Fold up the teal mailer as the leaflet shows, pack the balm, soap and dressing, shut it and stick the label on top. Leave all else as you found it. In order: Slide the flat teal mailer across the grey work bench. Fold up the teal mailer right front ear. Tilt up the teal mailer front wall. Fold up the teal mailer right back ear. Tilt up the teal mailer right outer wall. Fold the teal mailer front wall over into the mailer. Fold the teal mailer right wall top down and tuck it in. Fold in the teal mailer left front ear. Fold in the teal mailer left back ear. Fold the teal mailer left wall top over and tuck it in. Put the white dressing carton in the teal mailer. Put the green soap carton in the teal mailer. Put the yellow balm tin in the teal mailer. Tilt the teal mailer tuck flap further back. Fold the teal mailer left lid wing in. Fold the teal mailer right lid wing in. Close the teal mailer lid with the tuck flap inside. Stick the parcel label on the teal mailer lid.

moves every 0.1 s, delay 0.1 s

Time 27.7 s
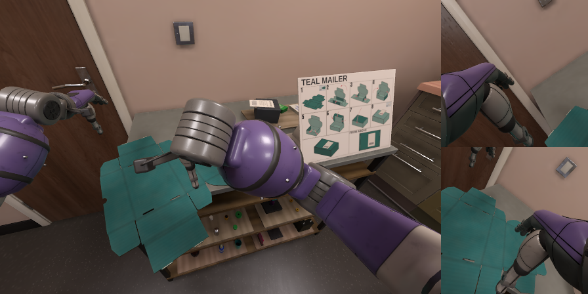C540 R477575326495599514468485594096t515488623i521606624m504606625r487607622e548574303 L395570377492589546516547413096t515512623i521394624m504394625r487393622e401564264 E486540

R500486499499500500500e498491486 L501487500499500500500e509483500
R500494500e497499488 L500497500e508491500
R500500500e496505492 L500501500e505499501
R500502500e497506497
hold
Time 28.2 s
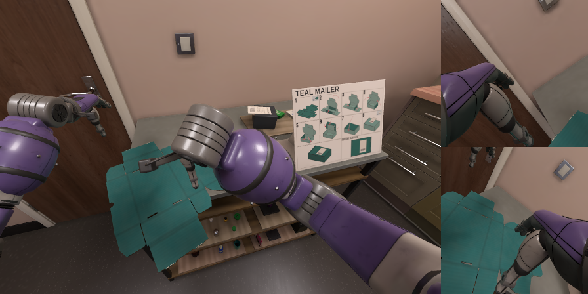C539 R477579328496599513468486594096t515488623i521606624m504606625r487607622e546581300 L395574379492589545516546412096t515512623i521394624m504394625r487393622e404568266 E486540

hold
hold
hold
hold
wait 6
R493507506499492499500t500505501i500496501m500496500r500496500 L509506481502503500500t500489502i500504501m500504500r500505500
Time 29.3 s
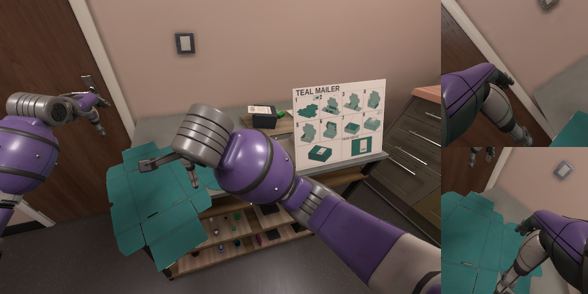C540 R477578328495599513469486594096t515488623i521606624m504606625r487607622e546581300 L395574379492589545516546413096t515512623i521394624m504394625r487393622e404568266 E486540

R486515511498484498500t500511501i500490501m500490500r500490500 L519511463504507500500i500510501m500510500r500510500
R483518513498481498500t500513501i500488501m500488500r500488500 L523515453505509499500t500490501i500512501m500512500r500512500
R482518514499481498500t500512501i500488500m500488500r500488500 L524514453505509499500t500494500i500510500m500511500r500511500
R483519514498482498500i500489500m500488500r500488500 L523514454505509499500t500495500i500504500m500505500r500505500
R483519514498481498500i500496500m500495500r500495500 L524514454505509499500t500496500m500501500r500503500
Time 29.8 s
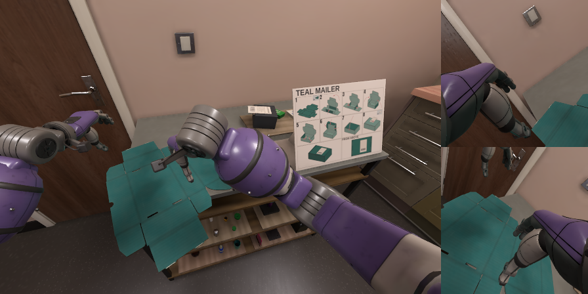C540 R468587334496600508440491580071t515504626i521589625m504591625r488591622e548581300 L406580357499585553505553416076t515499624i521408625m504407625r488408622e396581243 E486540

R483518514498481499500t500501498i500496500m500495500r500495500 L524515453505510499500t500487501i500506501m500503500
R482518514498481499500t500497500i500498500m500498500 L524515453505510499500t500499500i500501500m500502500
R482519514498481498500t501511500i500490499m500494499 L524515453505509499500t500502500
R482518514499481498500t500503500i500499500m500499500 L523514455505509499500
R483518514499482498500t500501499 L523514455505509499500
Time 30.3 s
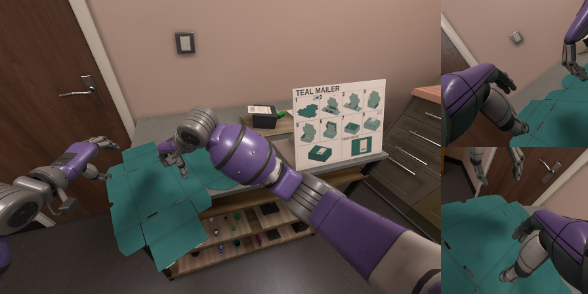C540 R459597341498600503416497554058t515509625i521581625m504584625r488586622e545578302 L418587333509579561492561421072t515496625i521409626m504409625r488408622e393585216 E486540

R483518514498482498500t500498499i500503500m500501500 L523514454504509499500
R483518514498482498500i500502500 L523514455504509499500
R482519514499482499500 L524514454505510499500
R485523511499485499500t500501500 L523514455505509499500
R489528508499488499500 L524515453505509499500
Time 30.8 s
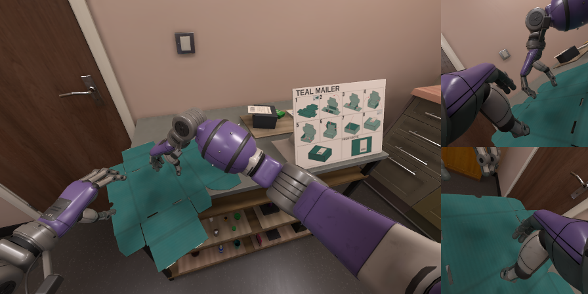C540 R450608348501600500403501525063t515507624i521585625m504585625r488586622e534573305 L431595309520573565480568430073t515497625i521409626m504409625r488408622e393579191 E486540

R494526505500493500500 L523514455505509499500
R498521502 L522516457505508499500
R500513500 L519525464505503499500
Rm500501501 L513532475505496499500
L506535488504491499500
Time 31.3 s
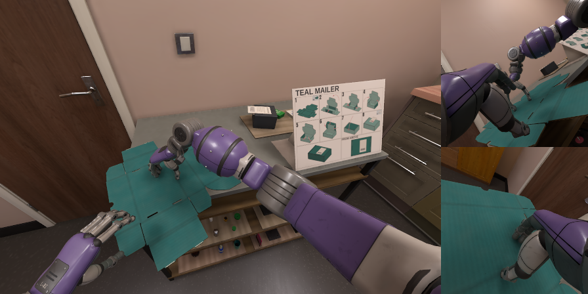C539 R448615350500600500402500519062t515508624i521584625m504585625r488586622e531574304 L441606290526566571477575438073t515497625i521409626m504409625r488408622e400575173 E486540

L501531499502489499500
Ri500502500m500502501 L499518503501492499500
hold
Ri500503500
hold
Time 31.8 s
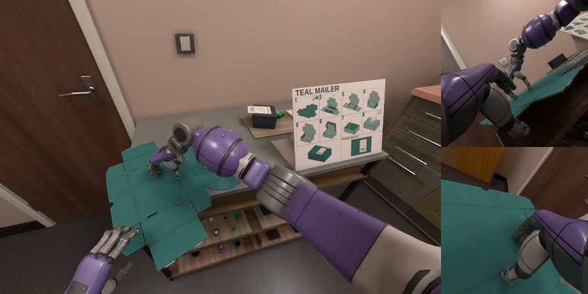C539 R448615350500600500402500519062t515508624i521584625m504585625r488586622e531574304 L441614289518564575485577438073t515497625i521409626m504409625r488408622e412583169 E486540

Rm500503501
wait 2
Ri501503501
hold
Rt500500501
R502508500
Rm499503501
Rt499500500 L499500508
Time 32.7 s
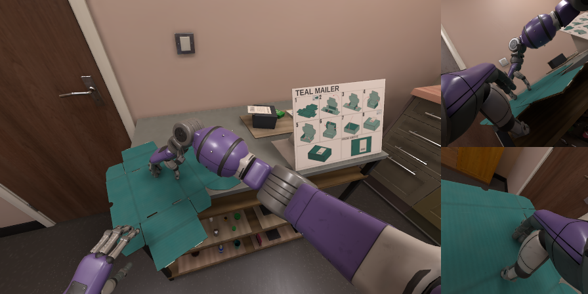C539 R448615350500600500402500519062t515509625i521585626m504586625r488586622e531574304 L441614289518564575484577438073t515497625i521409626m504409625r488408622e411583169 E486540

Rt500502499i500501499m499500500 L500500519
Rt500508499i500497499m500497499 L500495524499501500500
Rt501515499i500493500m500495500 L500486522497502501500
Rt500514499i500493500m500496500 L499477518495502501500
Rt500508500i500494500m500498500 L497470515495502501500
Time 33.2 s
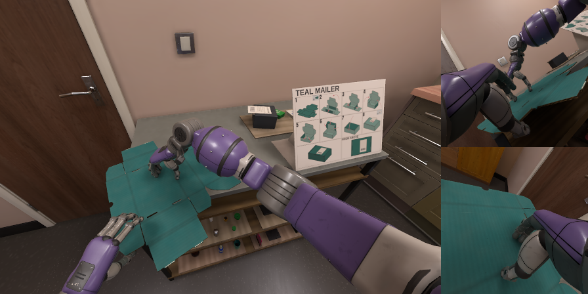C539 R448615350500600500402500519060t515510624i521585625m504585625r488586622e531574304 L441611297519566573483576437074t516498624i521409626m504409625r488408622e410587176 E486540

Rt500502500i500496500 L494470516495503502500t499498500
Rt500498500i500498500m500501500 L490475519494503502500
Rt500496500i500499500 L487481524494503502500t499498500
Rt500495500m500502500 L485488528495503502500t499498500
L483497529495503502500
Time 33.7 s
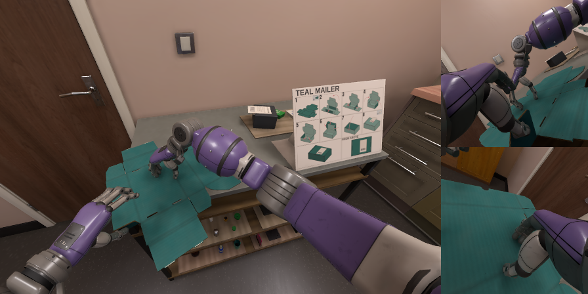C539 R448615350500600500402500519053t515516624i521584625m504583625r488586622e531574304 L437597308520574564477567430074t516498624i521409626m504409625r488408622e395583193 E486540

Rt500494500i500501500 L483506529494503502500
L485512525495502501500
L488515520496502501500t498498500
Rt500495501m500501501 L492518515497502501500
L493519513497502502500
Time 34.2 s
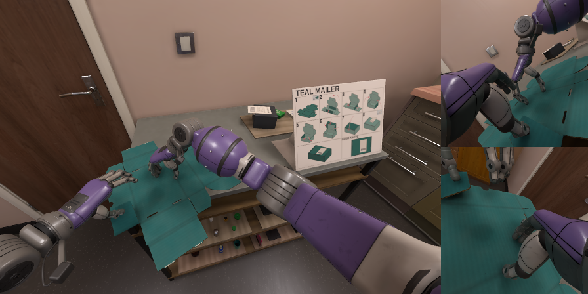C539 R448615350500600500402500519056t515513624i521584625m504584625r488586622e531574304 L429602320521580556472560425072t515496624i521409626m504409625r488408622e386575207 E486540

L495510504498504501500
L497489490502508499500
L499481484504509499500t500501500
L497488487503507499500
L494496490502505498500
